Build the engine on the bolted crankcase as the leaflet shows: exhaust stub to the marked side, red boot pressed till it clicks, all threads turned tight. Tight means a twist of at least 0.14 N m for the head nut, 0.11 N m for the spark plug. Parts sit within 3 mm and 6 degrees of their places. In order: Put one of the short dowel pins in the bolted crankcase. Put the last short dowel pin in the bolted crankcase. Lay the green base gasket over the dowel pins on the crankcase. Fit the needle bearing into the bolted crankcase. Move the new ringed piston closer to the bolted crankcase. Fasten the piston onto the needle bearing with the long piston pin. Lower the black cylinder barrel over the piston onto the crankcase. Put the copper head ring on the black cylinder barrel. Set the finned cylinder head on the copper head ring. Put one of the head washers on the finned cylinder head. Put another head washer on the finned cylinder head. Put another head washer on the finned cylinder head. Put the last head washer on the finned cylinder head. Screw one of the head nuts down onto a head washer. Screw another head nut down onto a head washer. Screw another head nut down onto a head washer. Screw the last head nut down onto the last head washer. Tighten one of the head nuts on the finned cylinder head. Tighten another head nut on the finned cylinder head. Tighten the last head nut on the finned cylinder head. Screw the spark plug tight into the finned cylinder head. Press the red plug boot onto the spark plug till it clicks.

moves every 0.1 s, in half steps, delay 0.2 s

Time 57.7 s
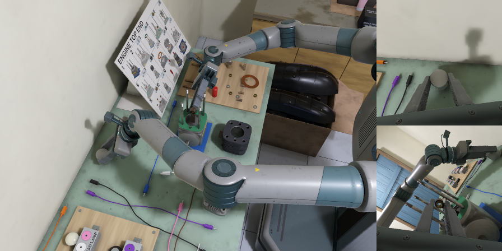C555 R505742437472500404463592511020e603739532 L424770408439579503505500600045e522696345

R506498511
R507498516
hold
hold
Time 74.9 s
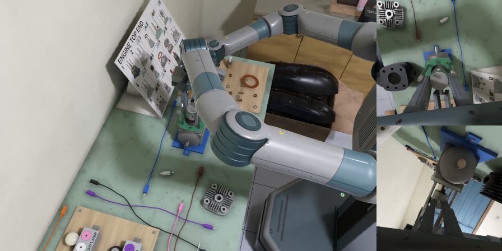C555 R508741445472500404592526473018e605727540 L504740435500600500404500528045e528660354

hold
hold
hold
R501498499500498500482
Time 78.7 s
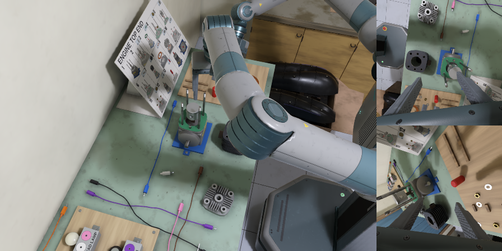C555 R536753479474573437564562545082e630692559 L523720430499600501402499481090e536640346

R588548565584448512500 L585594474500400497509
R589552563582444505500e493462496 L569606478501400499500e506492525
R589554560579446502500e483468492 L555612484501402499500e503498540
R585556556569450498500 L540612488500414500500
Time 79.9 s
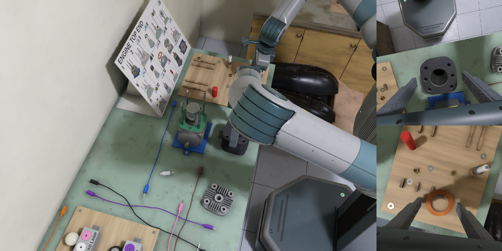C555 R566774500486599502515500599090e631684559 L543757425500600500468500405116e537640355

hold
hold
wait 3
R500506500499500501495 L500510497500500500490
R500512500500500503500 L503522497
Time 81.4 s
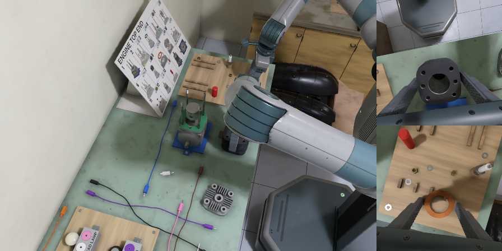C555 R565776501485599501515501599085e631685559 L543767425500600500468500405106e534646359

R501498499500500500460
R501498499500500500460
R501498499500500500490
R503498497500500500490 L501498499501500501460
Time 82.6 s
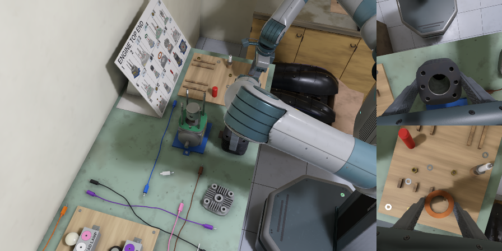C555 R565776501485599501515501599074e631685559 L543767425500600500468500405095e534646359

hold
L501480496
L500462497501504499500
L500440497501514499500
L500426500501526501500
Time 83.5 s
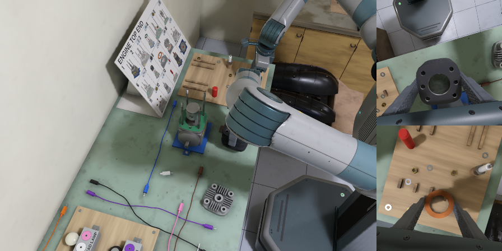C555 R565776501485599501515501599074e632685559 L543756425500600500454500411095e536641353

L497444497501546501500e501498479
L499446499500546500500e500498480
L499446499500546500500e500498483
L497448500500546500500e500498483
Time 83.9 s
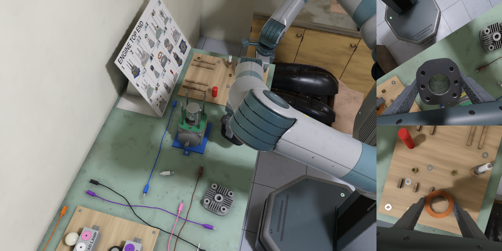C555 R565776501485599501515501599074e632685559 L543747425500600500432500427095e537639349

L497448500503546500500e500500483
L496448499503546500500e500500483
L496448499501546501500e500500486
L496450499500546500500e500500489
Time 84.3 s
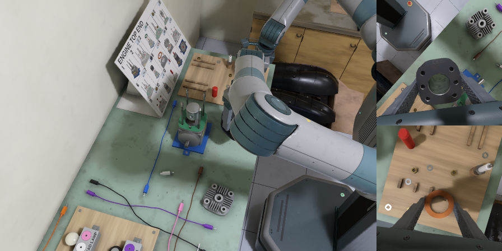C555 R565776501485599501515501599074e632685559 L542741425500600500417500445095e537639347

L494450500500548500500e499502490
L494450500500546500500e499502490
L492448500501546501500e499502490
L492448500501546501500e500502492
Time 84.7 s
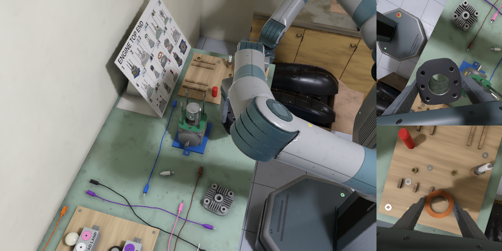C555 R565776501485599501515501599074e632685559 L541733425500600500404500473095e537639344

L492448500501546501500e499502493
L492448500500546500500e499502496
L492450500500546500500e499502496
L490450501500546500500e497504497
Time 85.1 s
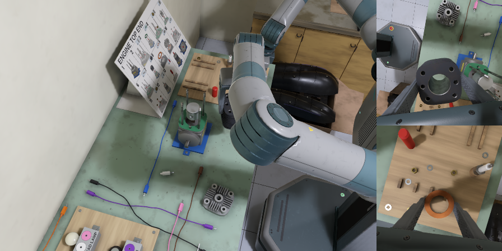C555 R565776501485599501515501599074e632685559 L539726426500600500400500499095e536639343

L487450501501546501500e497506497
L487450501501546501500e499504499
L487450501500546500500e499504499
L486452500500546500500e499502501
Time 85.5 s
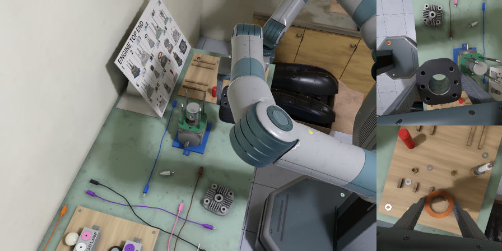C555 R565776501485599501515501599074e632685559 L537720426500600500403500523095e536639342

L484452501500546500500e497504503
L483454503501546501500e499502504
L480454503500546500500e497506506
L480454503500548500500e497506508
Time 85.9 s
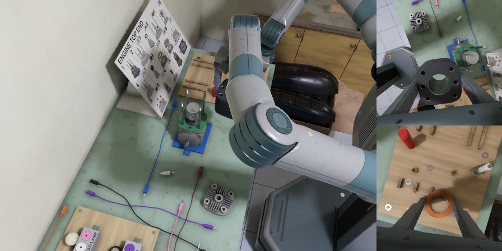C555 R565776501485599501515501599074e632685559 L534713427500600500414500551095e536640342

L479456504500548500500e496508510
L477456506501546501500e496506510
L475458506501546501500e496508513
L472460506501546501500e496508513
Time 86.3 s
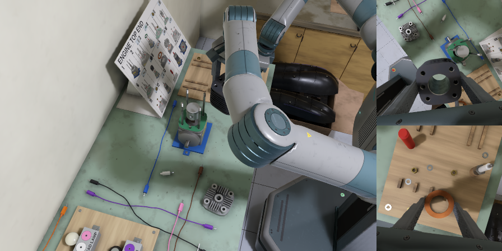C555 R565776501485599501515501599074e632685559 L530707428500600500431500572095e535641343

L470464504500546500500e496510516
L469468506500546500500e496510518
L468472507500546500500e494512520
L465476507500546500500e494514520
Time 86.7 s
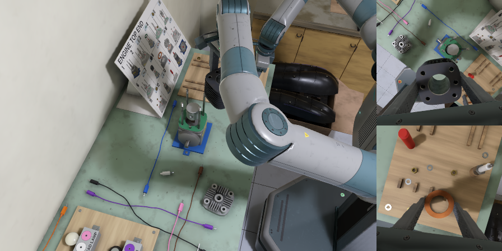C555 R565776501485599501515501599074e632685559 L525703429500600500453500588095e535643345

L465480507500546500500e493516521
L462484507501546501500e493518521
L462490507501546501500e492522523
L462496507501546501500e492524523
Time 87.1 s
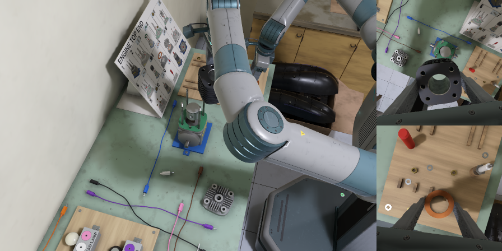C555 R565776501485599501515501599074e632685559 L519700431500600500478500598095e533645348

L459504507500546500500e490526527
L458514509500546500500e489530528
L456522510500546500500e489532528
L460528509501544501500e487534524
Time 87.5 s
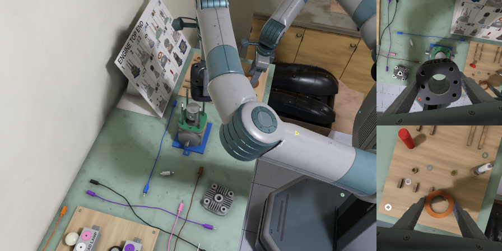C555 R565776501485599501515501599074e632685559 L512702433500600500505500600095e532650351

L472530506500530500500e490530518
L480526503e493524513
L492516500e496518510
Le499510507
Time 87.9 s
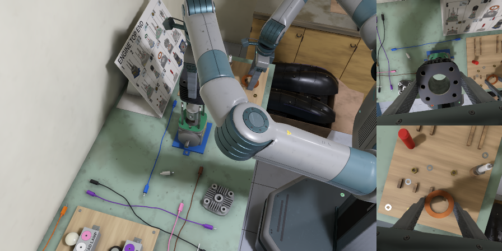C555 R565776501485599501515501599074e632685559 L505708435500600500527500596095e530655354

hold
hold
hold
hold
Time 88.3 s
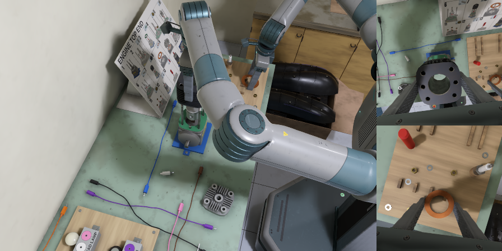C555 R565776501485599501515501599074e632685559 L504711435500600500528500596095e529656354

hold
L504488496
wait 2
L504492499
L504498499
L504504499
L506506497
L504506496
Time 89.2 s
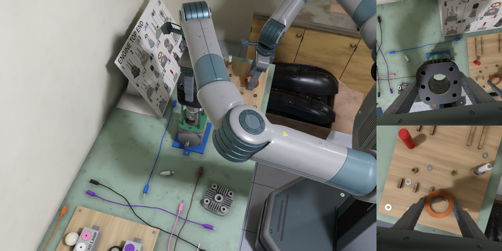C555 R565776501485599501515501599074e632685559 L504712435500600500528500596095e529657354

L503506497
L503516497e497512503
L503528497e494518503
L503538497e493524501
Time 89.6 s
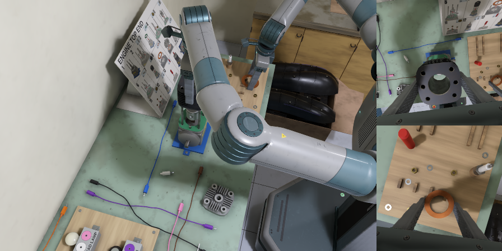C555 R565776501485599501515501599074e632685559 L504715435500600500528500596095e529658353

L503536497e493524501
L503528497e494520503
L504522499e496516504
L503526497e496518501
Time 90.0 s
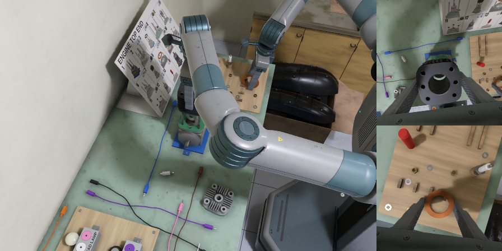C555 R565776501485599501515501599074e632685559 L504723435500600500528500596095e527662353

L503538497e493526501
L504552496e492534500
L504560496e492536500
L503556497e493534501
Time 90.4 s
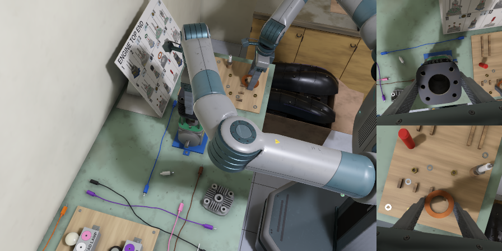C555 R565776501485599501515501599074e632685559 L504730435500600500528500596095e526666352

L503546497e494530503
L503530497e496522504
L503518497e497516506
L503512497e497516506
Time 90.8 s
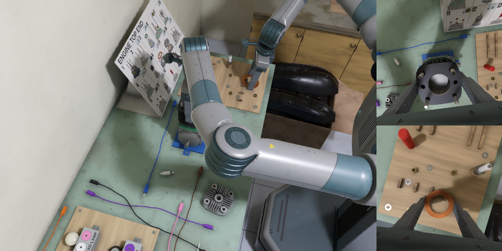C555 R565776501485599501515501599074e632685559 L504741435500600500528500596095e525671352

L503510497e497516506
L503506497e499510504
L503498497e500504506
Le500502506
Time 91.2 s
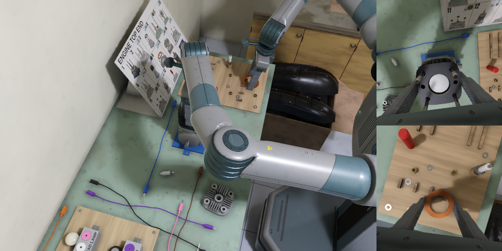C555 R565776501485599501515501599074e632685559 L504744435500600500528500596095e524673352

hold
hold
L503492497
L503488497
hold
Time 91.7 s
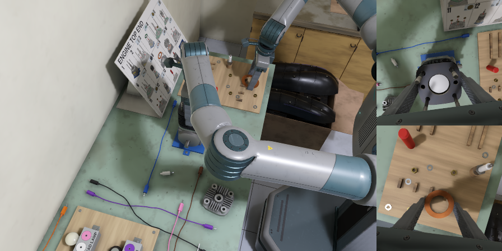C555 R565776501485599501515501599074e632685559 L504744435500600500528500596095e524673352

L503496497500500500510
hold
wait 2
R499494499 L501498496
R497484497 L501480496
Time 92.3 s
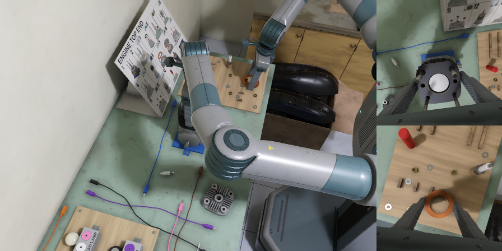C555 R565776501485599501515501599074e632685559 L505743435500600500528500596105e525673352

R496468493 L503454497
R487444482e483468492 L503416494
R474422466 L504386490501502501500e514438500
R457402449500502497500 L508372477501504501500
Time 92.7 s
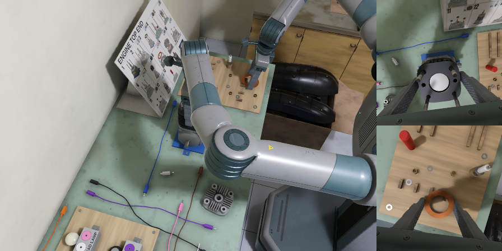C555 R565774500485599501515501599074e631684559 L505740435501600500528500596105e525670352

R443388435500504494500 L513378459500506500500
R433384423499506493500 L521410439
R427384417499506493500 L526446419500506500500
R425390411499506493500e401430427 L533494395500506500500
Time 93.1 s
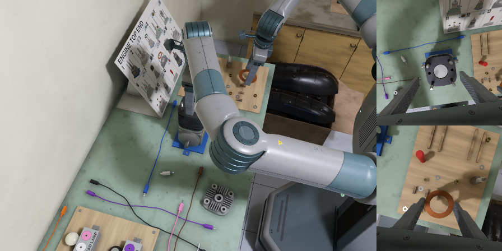C555 R558758493486599501517501599074e620673553 L506720431500600500530500596105e528659347

R422394408499506493500 L539530378500508500507
R419398406500506494500 L542564370499508499500
R416404403500506494500 L542586370499510499500e506550371
R412412401500506494500 L542600375499510499500e511558378
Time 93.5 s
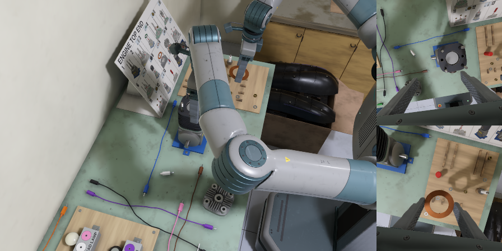C555 R546743481490600501520501598074e608664544 L510718418499600501533500595112e528659334

R409420399499506493500 L540608382499510499500e516560381
R408428397499506493500 L539614387499510499500e519568390
R406438393497506494500 L538620391500510500500e524574397
R403452390499506496500 L536622395500510500500e528574404
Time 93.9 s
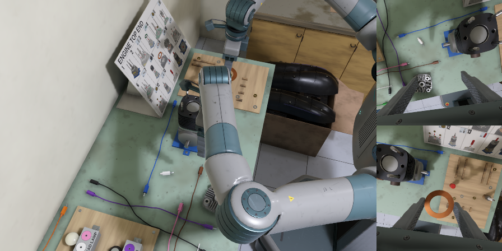C555 R530726463496600501524500597074e588654523 L517736394499600500538500592112e530670308

R403468390499506496500 L535622402500508500500e532570408
R410490400500504497500 L531614415499508499500
R425508417 L525602429
R449522444500502500500 L518578453
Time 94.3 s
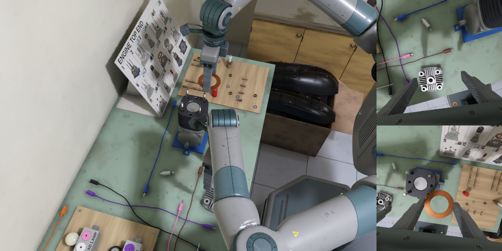C555 R514719444500600500527500596074e574653500 L523756377499600500543500590112e536682292

R470526470 L513554470500502500500
R489520489 L508530489
hold
L503502500
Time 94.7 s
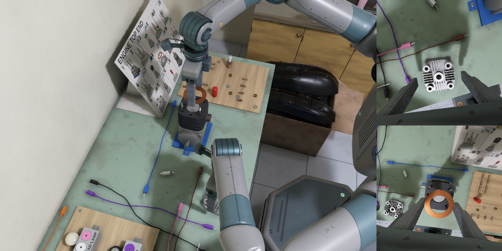C555 R505721435501600500528499596074e569655491 L525769369500600500545500589112e538687287

hold
hold
hold
R503498503
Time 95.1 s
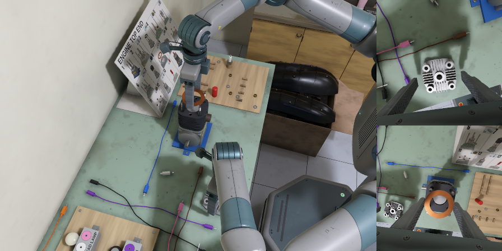C555 R504723434500600500528500596074e569656490 L525770369500600500546500589112e539689286

R504498504 L501498504
R503498506 L500498506
R504498504
hold
hold
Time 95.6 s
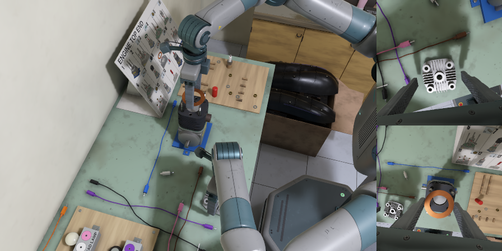C555 R504723435500600500528500596074e569656491 L525770369500600500545500589112e538689286

R503500503500500503500 L504514501500500500492
R503504503501500504500 L504530501
R503508503 L504542501
R503514503 L504542501
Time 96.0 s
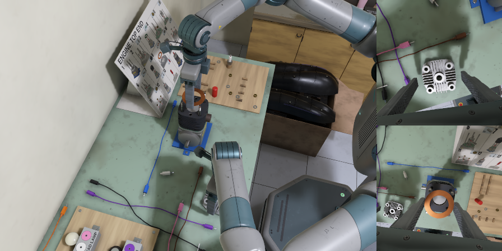C555 R504723435500600500528500596074e569656491 L525772369500600500545500589104e538690286

R503524503 L501528501
R503534503 L503514500500500500460
R503544503 L501502501499500501460
R503548503 L501500501500500500490
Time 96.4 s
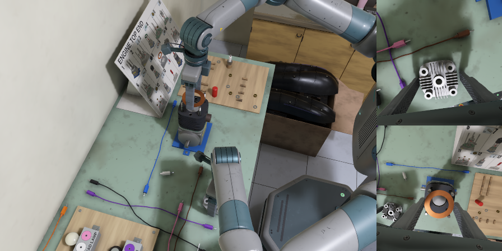C555 R504726435499600501528500596074e569658492 L525778369500600500545500589093e538693287

R503544503 L501500501500500500490
R503534503 L501500501500500500490
R503520500
hold
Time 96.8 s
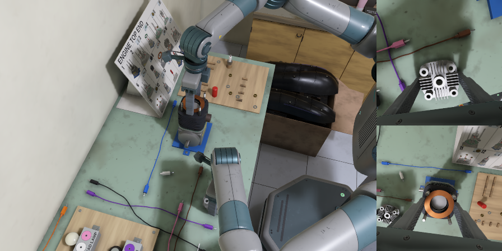C555 R504734435499600501528500596074e568662493 L525778369500600500546500589094e538693287

hold
hold
hold
R501498501
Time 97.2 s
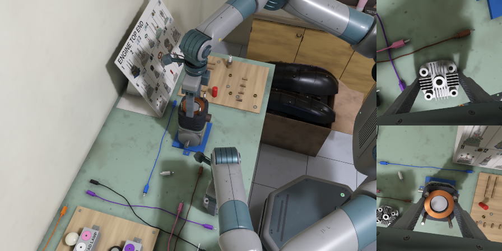C555 R504735435499600501528500596074e568662493 L525778369500600500546500589094e538693287

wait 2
L503500500
R504498501500500500510
R504498501500500500509
hold
